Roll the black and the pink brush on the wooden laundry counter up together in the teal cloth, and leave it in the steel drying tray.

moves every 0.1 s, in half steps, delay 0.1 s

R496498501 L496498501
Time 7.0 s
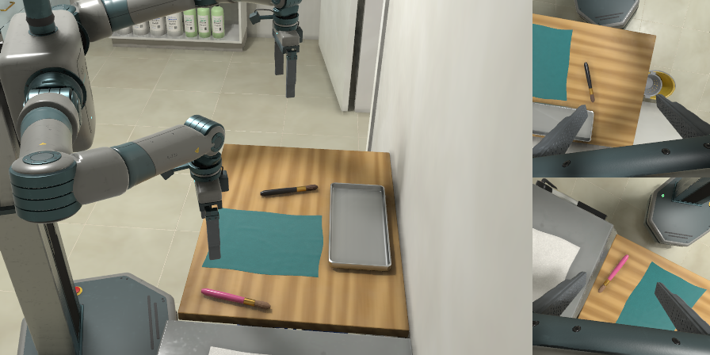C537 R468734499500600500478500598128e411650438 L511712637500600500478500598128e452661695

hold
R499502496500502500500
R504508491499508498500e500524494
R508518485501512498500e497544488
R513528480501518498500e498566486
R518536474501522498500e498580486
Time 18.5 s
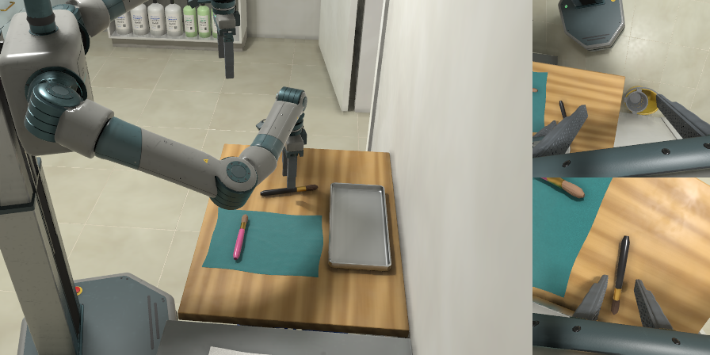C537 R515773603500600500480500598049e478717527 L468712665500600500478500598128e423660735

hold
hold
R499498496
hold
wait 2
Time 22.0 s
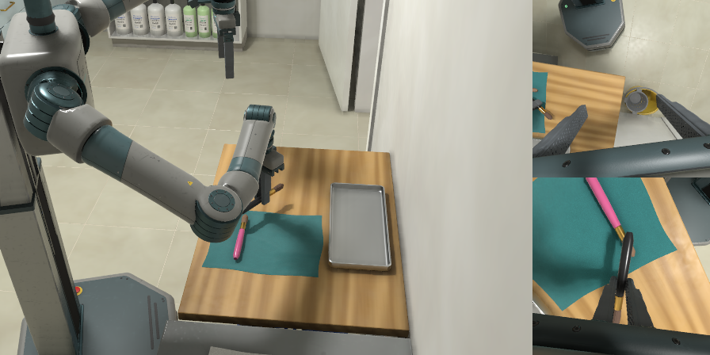C537 R494772577502600500425501566017e471715498 L468712665500600500478500598128e423660735

R406498396499424502500
R412502403499428502500
R421506414499434502500
R442520437499454502500
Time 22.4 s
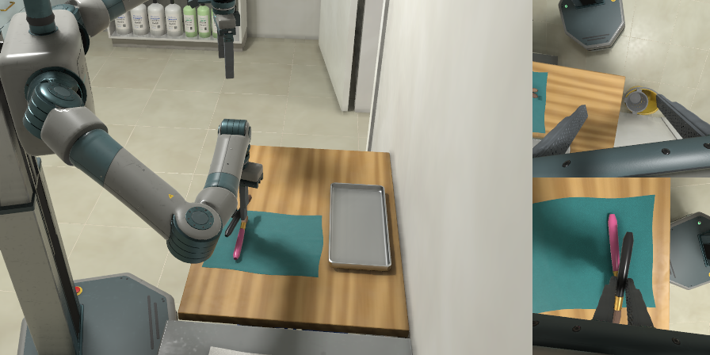C537 R477773558501600500403501523017e459711475 L468712664500600500478500598128e423660735

R465530464499474502500
R483526484
hold
hold
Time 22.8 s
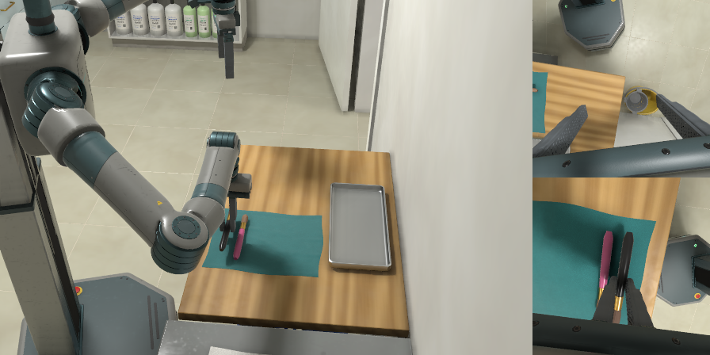C537 R473777553500600500401500512017e456711471 L468712664500600500478500598128e423660735

hold
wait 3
R499500502
hold
hold
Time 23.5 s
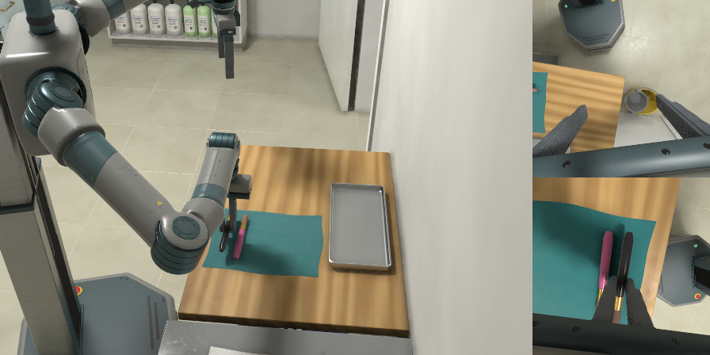C537 R473777553500600500401500512017e455711470 L468712664500600500478500598128e423660735

hold
R496510499502500499500
R494522500
R494532500
R496532499
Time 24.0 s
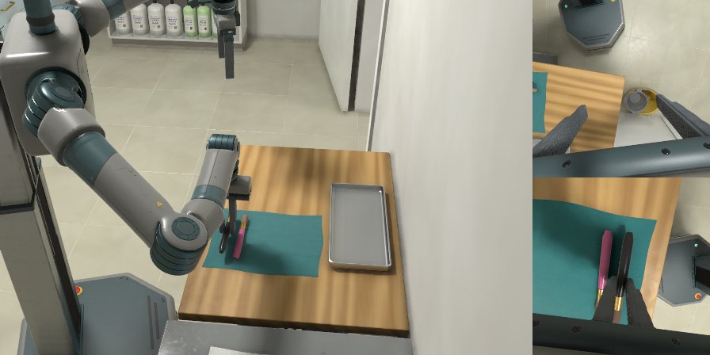C537 R473779553500600500401500512017e455712470 L468712664500600500478500598128e423660735

R498522501
R498510501499498498515
R498500501499498498507
hold
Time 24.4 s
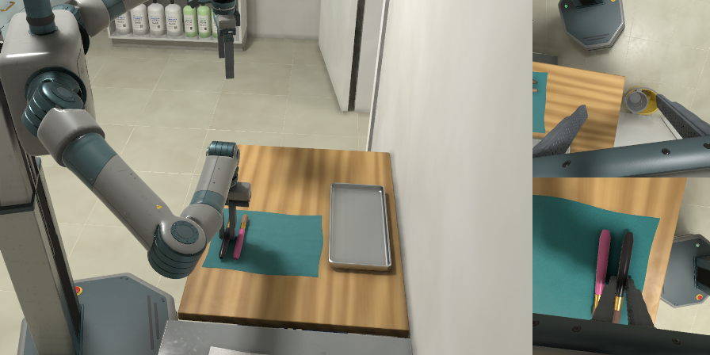C537 R473783553500600500401500511031e454714470 L468712664500600500478500598128e423660735

R498498501500500500500
hold
hold
hold
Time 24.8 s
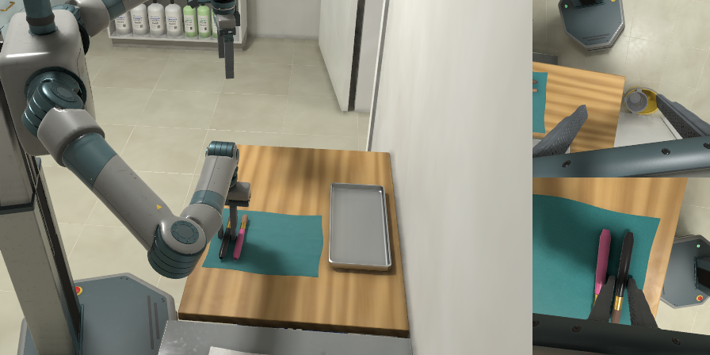C537 R473783553500600500401500511024e454714470 L468712664500600500478500598128e423660735

R498480501
R496462499500502500500
R481458493
R461468486500500500503
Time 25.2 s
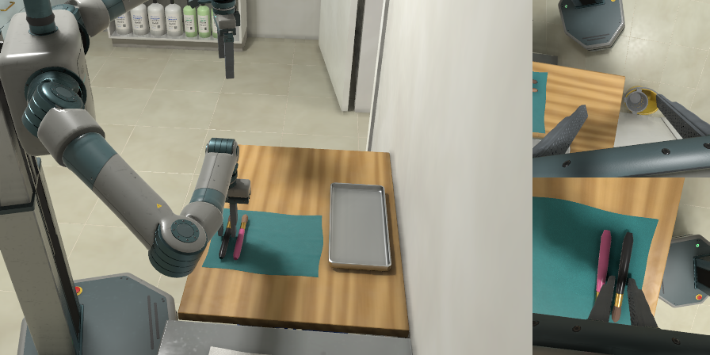C537 R472780553500600500401500511024e454713470 L468712664500600500478500598128e423660735

R447486482
R447500482
R461504488
hold
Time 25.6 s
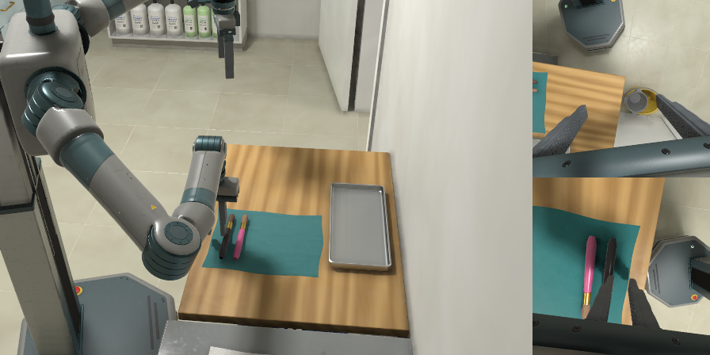C537 R465778550501600500401501511027e452711467 L468712664500600500478500598128e423660735

hold
R498500501
hold
hold
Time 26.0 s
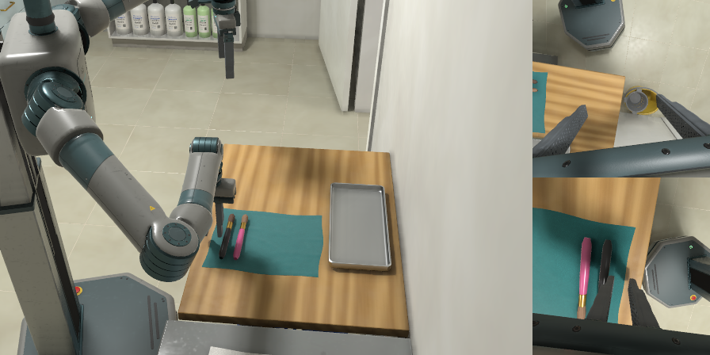C537 R463778550500600500401500511027e451712466 L468712665500600500478500598128e423660735

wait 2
R498514501
R498528501
R498534501
R498530501
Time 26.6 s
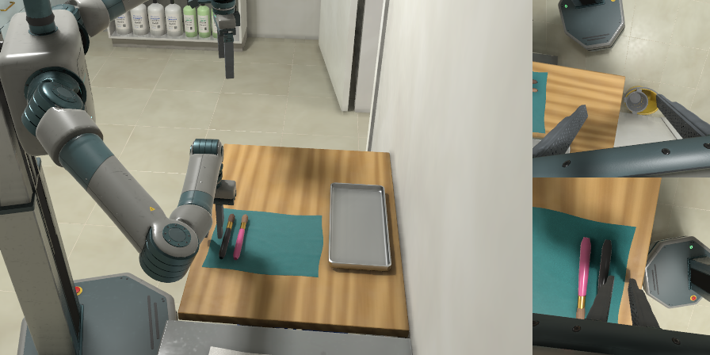C537 R463780550500600500401500511027e450713466 L468712664500600500478500598128e423660735

R498518501
hold
hold
R498504499501500502500
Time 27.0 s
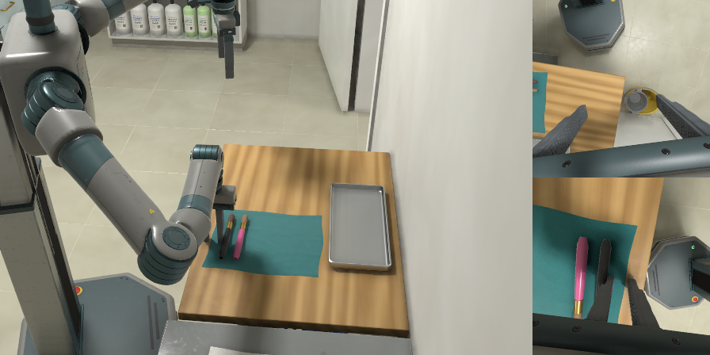C537 R463784550501600500401501511027e450714466 L467712664500600500478500598128e423660735

hold
hold
hold
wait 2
R499502498498500501495
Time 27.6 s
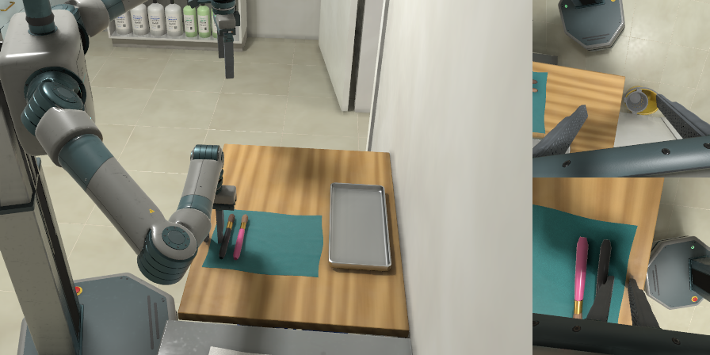C537 R463783550500600500401500511027e450714466 L468712665500600500478500598128e423660735

R502502499
R504502499501500502495
R506502498
R506502498500502500494
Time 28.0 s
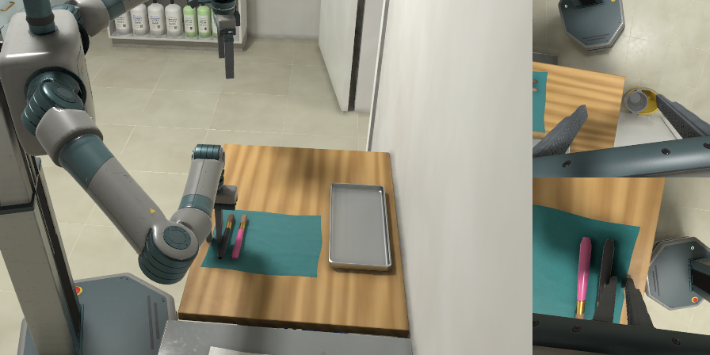C537 R464783550500600500401500511016e450714466 L468712665500600500478500598128e423660735

R506504498
R506504498500500500497
R508502498
R508502498500500500495
